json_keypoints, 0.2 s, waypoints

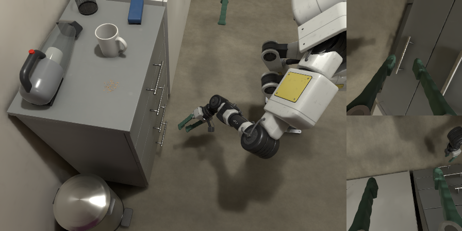R 524 18 773, -3 0 -100, 0 100 0, 124. L 627 362 291, 62 25 -74, 72 20 67, 40. Camera 568 977 1521, 9 -48 -87, -98 -17 -1
{"right": {"points": [527.3, 18.4, 893.0, 523.8, -53.9, 773.2, 523.5, 90.1, 772.8]}, "left": {"points": [552.5, 332.6, 379.6, 648.8, 368.4, 310.7, 605.8, 356.5, 270.6]}}

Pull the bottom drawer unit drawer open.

{"right": {"points": [527.2, 18.5, 892.8, 523.8, -53.9, 773.1, 523.6, 90.1, 772.6]}, "left": {"points": [564.3, 309.8, 334.5, 669.2, 335.1, 274.1, 627.4, 334.1, 231.0]}}
